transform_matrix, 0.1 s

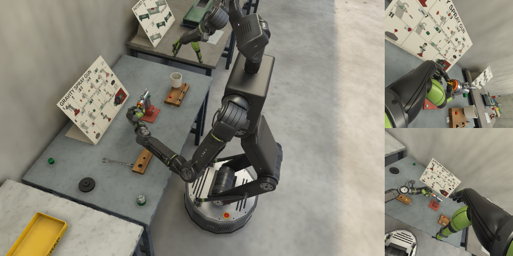R 294 35 1298, 0 0 -100, 100 0 0, 96, tips 15 -12 123, 21 106 124, 4 106 125, -13 107 122, -28 104 102. L 541 66 931, 4 -100 -2, -97 -5 25, 2, tips 18 -34 106, 18 -57 108, 7 -45 63, -10 -42 56, -22 -42 51. Base. Camera 0 1000 2042, 16 -62 -77, -95 -31 6
right matrix: -0.001 1.000 -0.001 0.294 1.000 0.001 -0.001 0.035 -0.001 -0.001 -1.000 1.298; gripper: 0.096; thumb: 0.015 -0.012 0.123; index: 0.021 0.106 0.124; middle: 0.004 0.106 0.125; ring: -0.013 0.107 0.122; little: -0.028 0.104 0.102
left matrix: 0.253 -0.966 0.043 0.541 -0.005 -0.046 -0.999 0.066 0.967 0.253 -0.017 0.931; gripper: 0.002; thumb: 0.018 -0.034 0.106; index: 0.018 -0.057 0.108; middle: 0.007 -0.045 0.063; ring: -0.010 -0.042 0.056; little: -0.022 -0.042 0.051
base: 0.000 0.000 0.000

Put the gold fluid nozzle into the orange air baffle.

right matrix: -0.001 1.000 0.000 0.294 1.000 0.001 0.000 0.035 0.000 0.000 -1.000 1.298
left matrix: 0.249 -0.968 0.037 0.540 -0.008 -0.040 -0.999 0.061 0.968 0.249 -0.018 0.930; gripper: 0.000; thumb: 0.019 -0.046 0.100; index: 0.021 -0.044 0.099; middle: 0.007 -0.044 0.064; little: -0.021 -0.041 0.051
